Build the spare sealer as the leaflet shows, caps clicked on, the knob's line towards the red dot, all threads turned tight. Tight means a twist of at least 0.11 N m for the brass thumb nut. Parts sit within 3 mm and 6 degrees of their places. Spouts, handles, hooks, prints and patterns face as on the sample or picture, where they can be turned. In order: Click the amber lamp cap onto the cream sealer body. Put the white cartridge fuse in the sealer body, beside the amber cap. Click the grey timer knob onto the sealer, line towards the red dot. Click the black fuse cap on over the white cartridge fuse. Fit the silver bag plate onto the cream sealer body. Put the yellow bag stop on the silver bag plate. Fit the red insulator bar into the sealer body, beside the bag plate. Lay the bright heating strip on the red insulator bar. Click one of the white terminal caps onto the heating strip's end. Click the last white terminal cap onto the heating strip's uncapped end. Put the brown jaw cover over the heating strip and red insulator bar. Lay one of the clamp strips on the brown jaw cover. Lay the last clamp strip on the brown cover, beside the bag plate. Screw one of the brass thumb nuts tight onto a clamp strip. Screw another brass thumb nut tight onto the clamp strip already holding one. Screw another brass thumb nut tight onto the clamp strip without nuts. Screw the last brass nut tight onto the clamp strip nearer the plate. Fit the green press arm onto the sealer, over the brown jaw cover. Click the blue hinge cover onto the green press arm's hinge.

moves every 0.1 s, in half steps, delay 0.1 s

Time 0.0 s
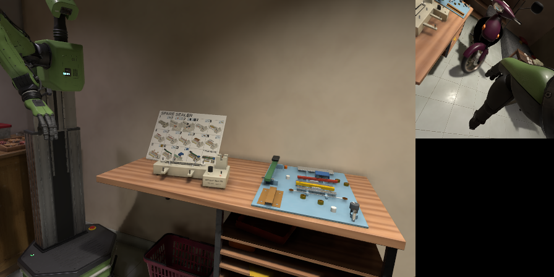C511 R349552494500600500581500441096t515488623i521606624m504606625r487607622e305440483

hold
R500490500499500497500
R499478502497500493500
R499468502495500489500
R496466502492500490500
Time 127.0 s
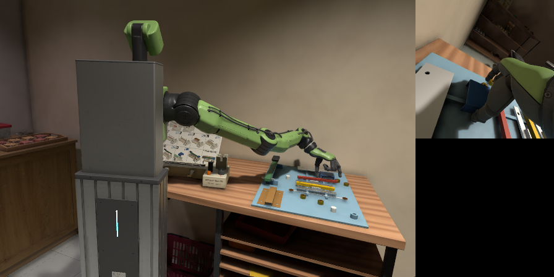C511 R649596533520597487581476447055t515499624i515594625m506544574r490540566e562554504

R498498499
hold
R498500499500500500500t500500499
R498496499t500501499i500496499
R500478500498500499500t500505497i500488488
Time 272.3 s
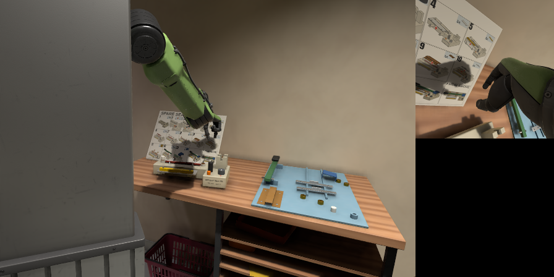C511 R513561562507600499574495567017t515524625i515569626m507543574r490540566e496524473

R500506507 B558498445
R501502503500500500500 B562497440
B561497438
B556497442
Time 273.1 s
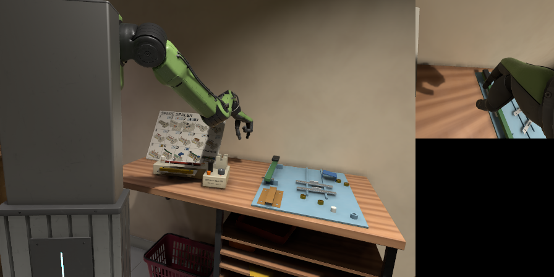C511 R554562571507600497591495542017t515524625i515569626m507543574r490540566e510524490

R494494494 B501500488
B503500474
R503500499 B507500460
R506504502 B510500450
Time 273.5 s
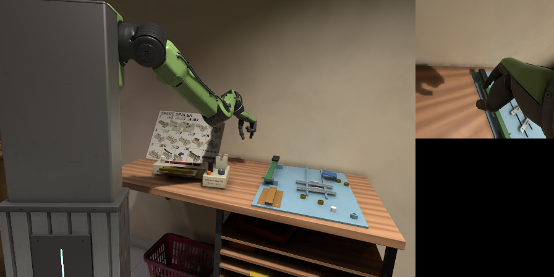C511 R558561567507600497592495539017t515524625i515569626m507543574r490540566e513524488

B512499441
B513499433
R501498496 B514499427
B515499424
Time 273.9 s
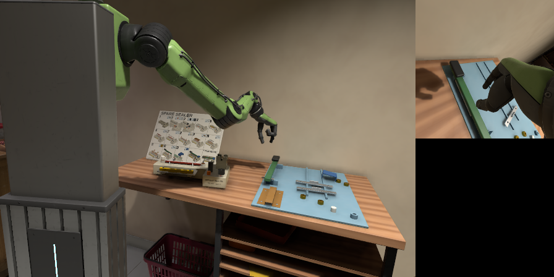C511 R581561547506600495597495523017t515524625i515569626m507543574r490540566e522524476

B516499420
B516499419
B516499421
R498498499500500500500 B515499425
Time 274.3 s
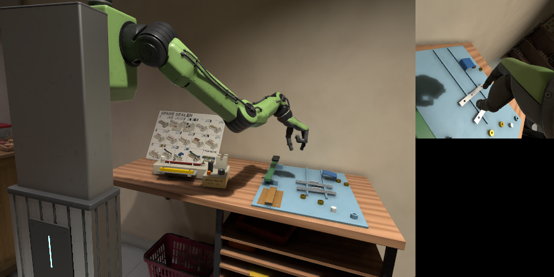C511 R605561514505600494600495500017t515524625i515569626m507543574r490540566e532524458

B513499430
B512499438
B510499447
B508499458
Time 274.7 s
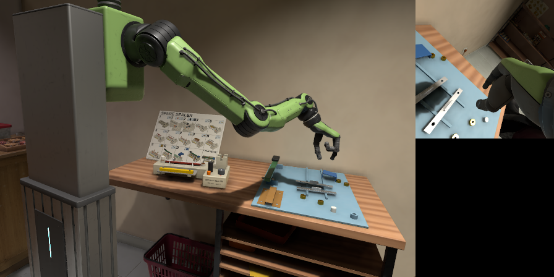C511 R619561480504600493598495480017t515524625i515569626m507543574r490540566e536524440

R499500502 B505499469
B503499482
R498498503
hold
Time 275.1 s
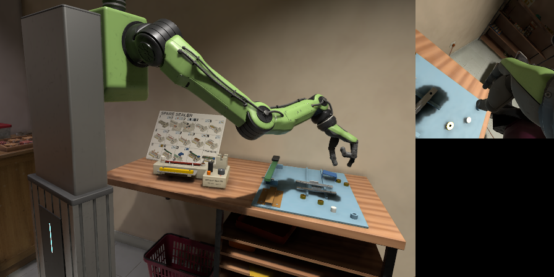C511 R624561463503600493595495471017t515524625i515569626m507543574r490540566e537524432

hold
hold
R500500500500500500500
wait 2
R493518488500506500500 B500500500
